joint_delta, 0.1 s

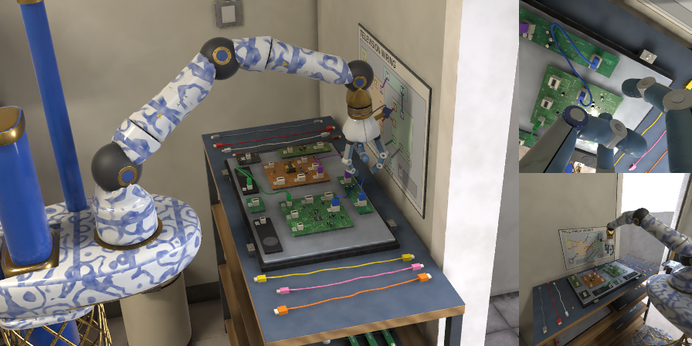R joints -24 52 -36 66 33 68 82, 660 66 163, 8 5 -100, -7 -100 -5, 40, tips 0 29 102, 24 14 147, -24 14 147. Torso joints 591. Base. Camera 119 -1454 1053, 15 86 -49, 98 -21 -6

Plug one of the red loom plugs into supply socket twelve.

R486474500497483505478499t500500501i501499500m500500500 B500500500
